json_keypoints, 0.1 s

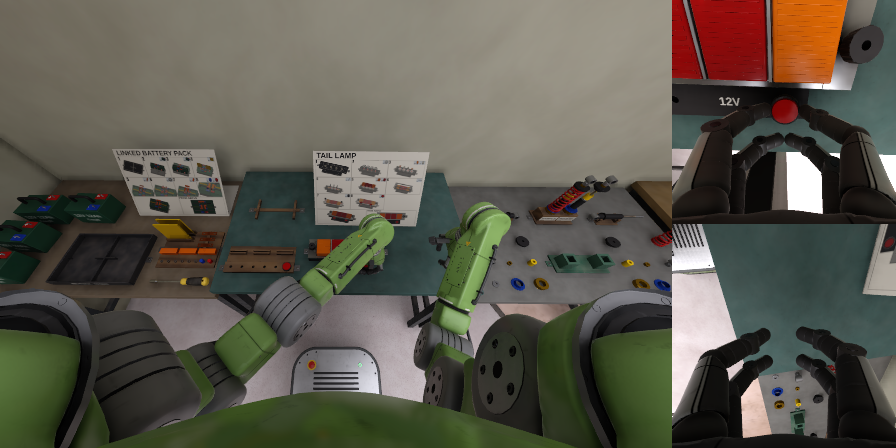R 433 -365 124, 14 -6 -99, 99 -5 14, 28, tips 18 -22 146, 18 21 146, -18 22 147, -18 -22 146. L 424 -109 39, -1 0 -100, 0 -100 0, 29, tips 18 23 146, 18 -22 146, -18 -7 141, -18 9 142. Base. Head 0 57. Camera 103 -2 822, 54 0 -84, 0 -100 0
{"right": {"points": [416.9, -357.1, 243.0, 409.9, -363.6, 121.0, 457.0, -366.0, 127.7], "thumb": [18.1, -22.1, 146.2], "index": [18.4, 21.5, 146.5], "middle": [-18.4, 22.2, 146.6], "ring": [-18.4, -22.1, 146.3]}, "left": {"points": [425.1, -109.0, 159.4, 423.7, -133.2, 39.4, 423.7, -84.4, 39.5], "thumb": [18.1, 23.1, 146.0], "index": [18.4, -21.7, 146.2], "middle": [-18.4, -7.2, 141.4], "ring": [-18.4, 8.7, 141.6]}, "base": [0.0, 0.0, 0.000], "head": [-0.001, 0.993]}

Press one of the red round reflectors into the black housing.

{"right": {"points": [416.9, -356.8, 243.0, 409.9, -363.4, 121.0, 457.1, -365.8, 127.8], "thumb": [18.0, -22.3, 146.2], "index": [18.4, 21.7, 146.4], "middle": [-18.4, 21.4, 146.4], "ring": [-18.4, -21.8, 146.3]}, "left": {"points": [423.3, -108.2, 154.7, 422.8, -125.8, 34.8, 422.8, -91.9, 34.6], "thumb": [18.1, 12.1, 142.4], "index": [18.4, -6.9, 140.7], "middle": [-18.4, -6.6, 141.1], "ring": [-18.4, 8.9, 141.7]}, "base": [0.0, -0.1, 0.000], "head": [0.000, 0.991]}
